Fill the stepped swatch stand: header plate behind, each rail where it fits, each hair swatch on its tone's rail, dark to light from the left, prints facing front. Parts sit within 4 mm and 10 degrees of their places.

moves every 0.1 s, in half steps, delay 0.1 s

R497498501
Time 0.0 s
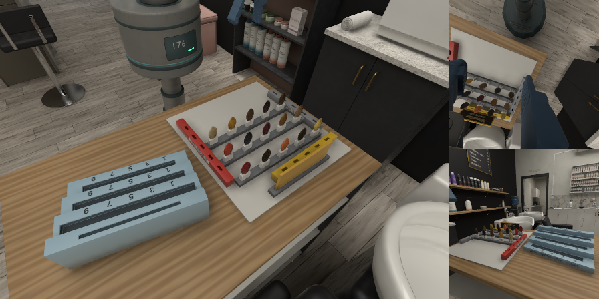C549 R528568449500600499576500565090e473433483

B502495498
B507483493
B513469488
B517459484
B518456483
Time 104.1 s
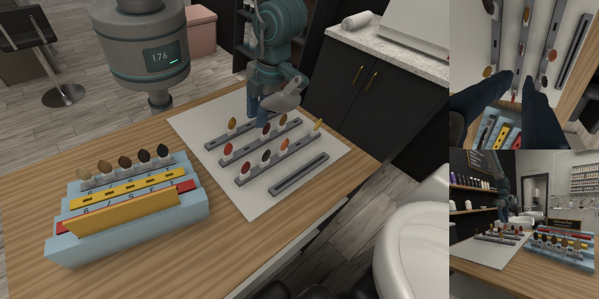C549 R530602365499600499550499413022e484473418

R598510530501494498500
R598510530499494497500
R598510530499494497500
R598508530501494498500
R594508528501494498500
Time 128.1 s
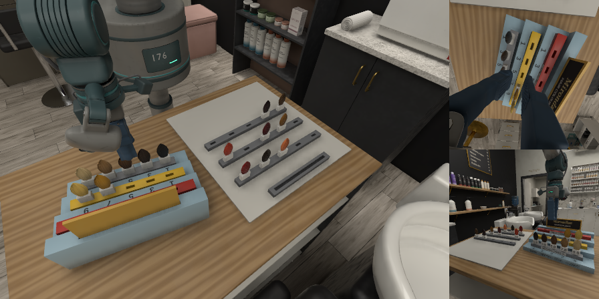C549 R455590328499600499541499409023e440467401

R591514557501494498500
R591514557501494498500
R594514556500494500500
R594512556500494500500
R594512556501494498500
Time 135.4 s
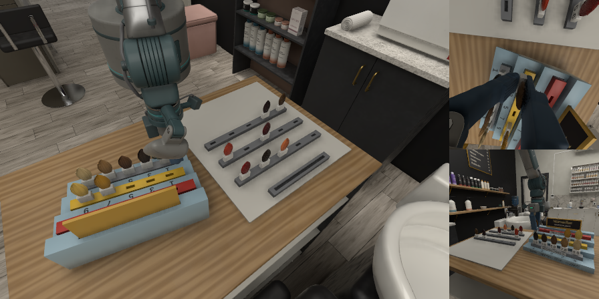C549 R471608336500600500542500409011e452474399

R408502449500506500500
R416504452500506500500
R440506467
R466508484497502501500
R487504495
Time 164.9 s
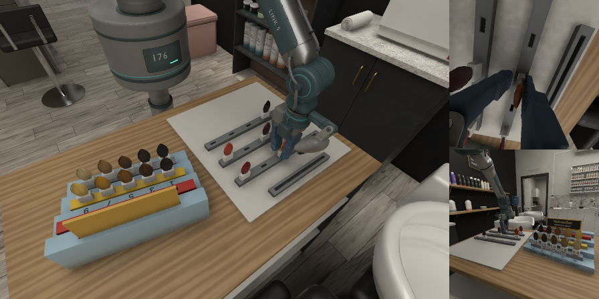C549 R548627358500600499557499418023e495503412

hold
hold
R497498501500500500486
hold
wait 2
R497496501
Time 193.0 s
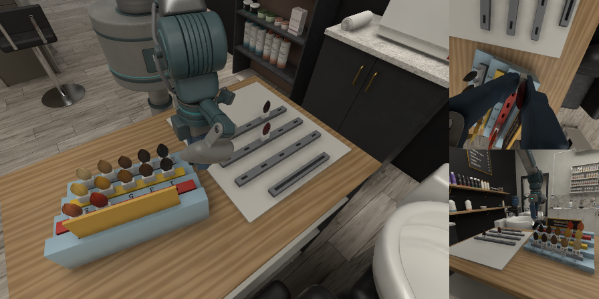C549 R490593324500600499549499413011e459478399

R409454463499510502500
R406468461499510502500
R405482459500510500500
R406498461500510500500
R420524467499508502500
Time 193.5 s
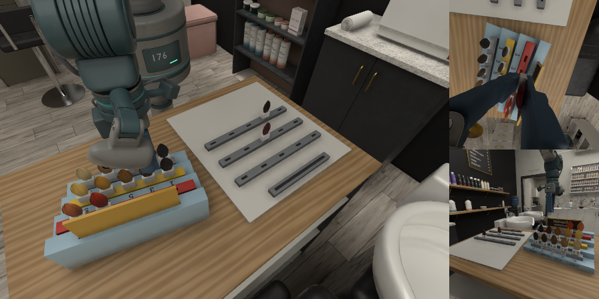C549 R466583313500600499541499409011e446476396

R442552478499506502500
R471576490
R491586501
R500568504
R500542504
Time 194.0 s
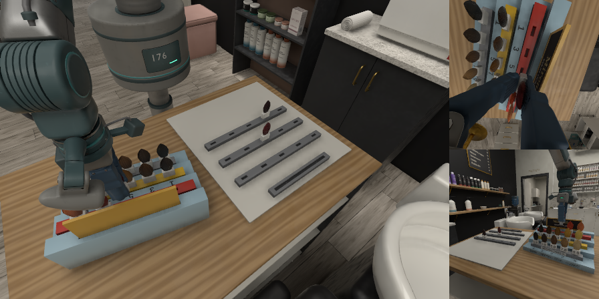C549 R452598307500600500537500407011e440487390

R500518504
hold
hold
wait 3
R502496505
hold
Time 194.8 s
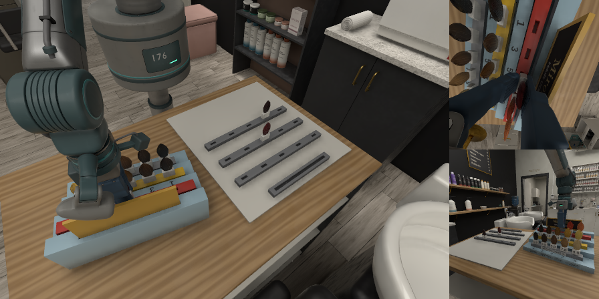C549 R452605307500600499537499407011e440491388

hold
R501496503
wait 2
R498500504
R498504504
R498508504
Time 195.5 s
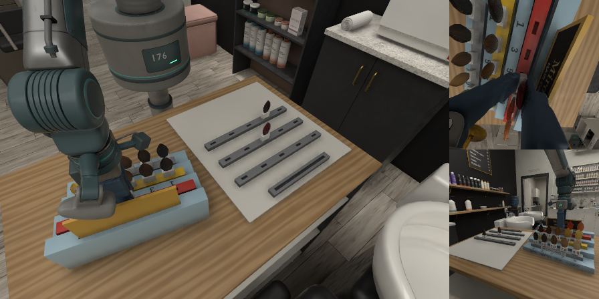C549 R453605307500600499537499407011e440490388

R498508504
R500508504
R500508504
R501506503
R501504503
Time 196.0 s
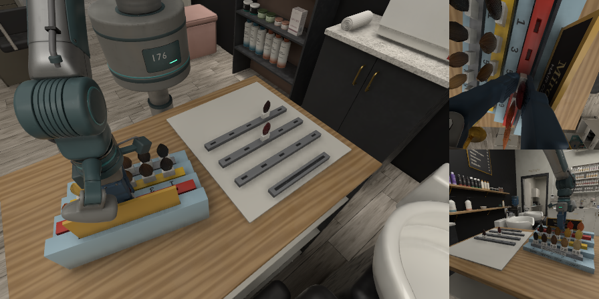C549 R452608308500600499537499407011e440492388

R501502503
hold
hold
R498498504500500500512
hold
R501498503
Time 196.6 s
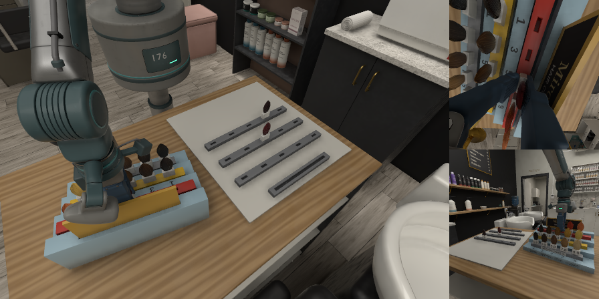C549 R452609307500600499537499407011e440493387

hold
hold
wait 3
R502480501
R503458497
R503426499
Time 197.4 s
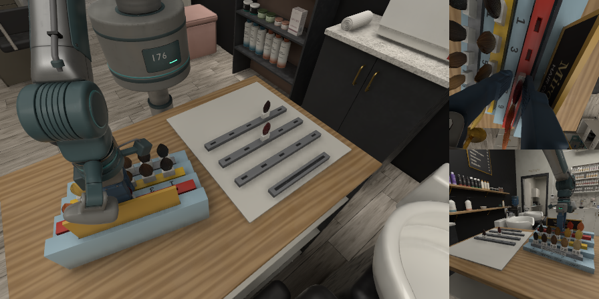C549 R452608307500600499537499407023e440493388

R503406503
R512404513
R527418524500498500500
R552446543502496501500
R573472560502494501500
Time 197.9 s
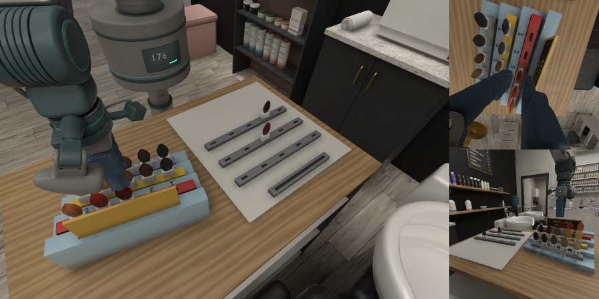C549 R455587309500600499537499407023e441479394

R581500570500492500500
R583514571500494500500
R582524568500494500500
R583524567500494500500
R580524568501494498500
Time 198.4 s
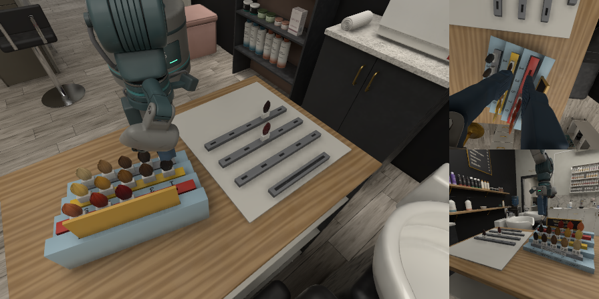C549 R476587326500600499543499410023e452470402

R580522568503494499500
R581524566502492501500
R584524565500492500500
R583526567500494500500
R583524567501494498500
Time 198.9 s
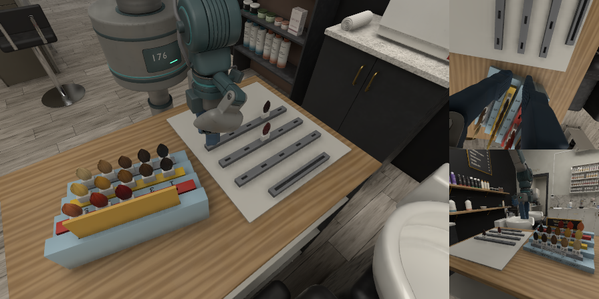C549 R498594343499600499548499413023e465469408

R581524566501494498500
R581524566501494498500
R581524566500492500500
R582524564500492500500
R578524562501494498500
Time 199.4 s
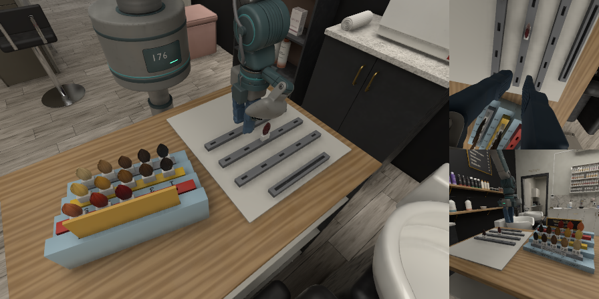C549 R521602360499600499554500416023e479471415

R570520557501496498500
R550514542501496498500
R532508528
R513502512
hold
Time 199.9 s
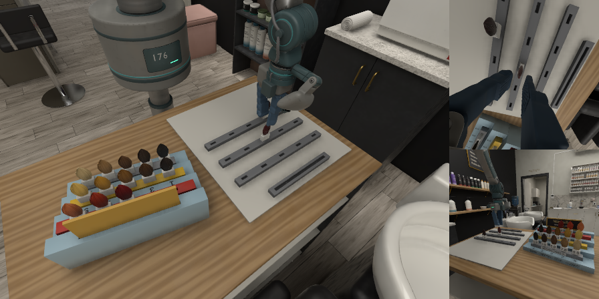C549 R537607373499600499557500418023e489475421

R497498501
hold
hold
hold
R496496500
hold
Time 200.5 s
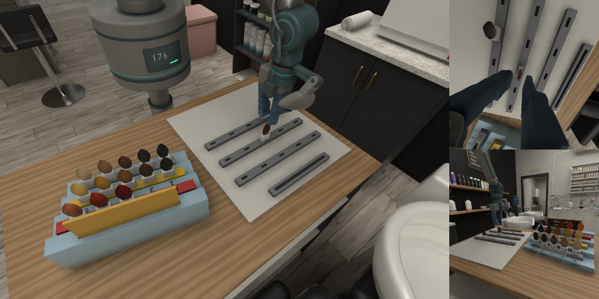C549 R538607374500600500557500418023e489476421

R496498498
hold
hold
hold
R497508503
R496522505498498499500
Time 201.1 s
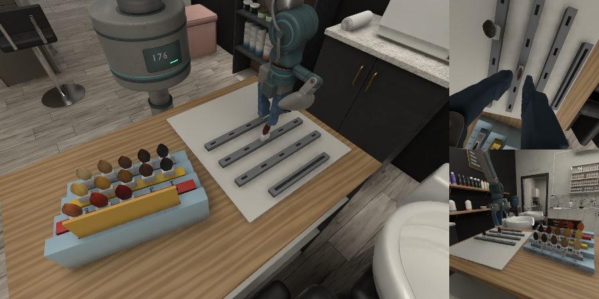C549 R537608373500600500557500418023e489476421

R496542505
R497554503
R497558501
R497556501
R497546501
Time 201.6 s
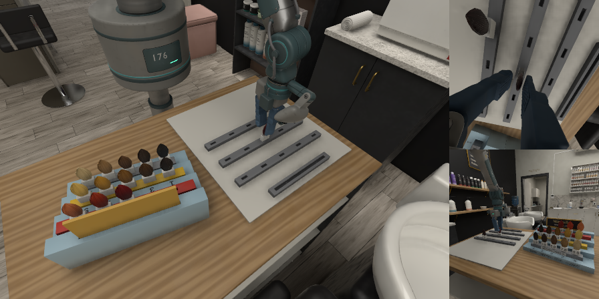C549 R537619374500600499558499418023e492483418

R497530501
R497512503
R493502506
R495498507
hold
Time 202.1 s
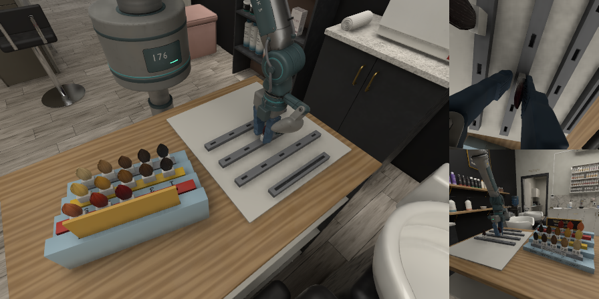C549 R537627374500600499558499418023e494488416

hold
hold
R497498501500500500486
hold
hold
